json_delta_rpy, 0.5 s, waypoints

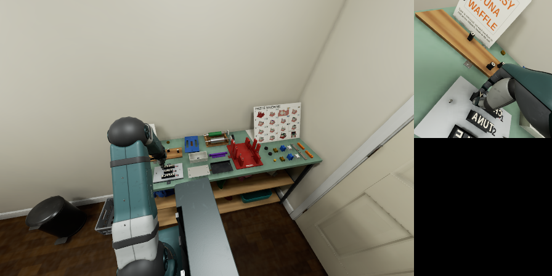R 54 -542 40, 5 17 -98, -10 -98 -17, 4, tips 16 33 125, 15 61 126, 6 44 70. Base. Head -105 41. Camera -82 92 797, -20 -73 -66, -97 26 0

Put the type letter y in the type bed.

{"arm": {"position": {"x": -0.3, "y": 1.6, "z": -3.0}, "rotation": {"roll": -6.9, "pitch": 0.3, "yaw": 0.0}, "grip": 0.00, "thumb": {"thumb_x": -0.9, "thumb_y": 4.6, "thumb_z": -1.0}, "index": {"index_x": 0.0, "index_y": -3.9, "index_z": -1.0}, "middle": {"middle_x": -0.1, "middle_y": -0.6, "middle_z": 0.6}}}
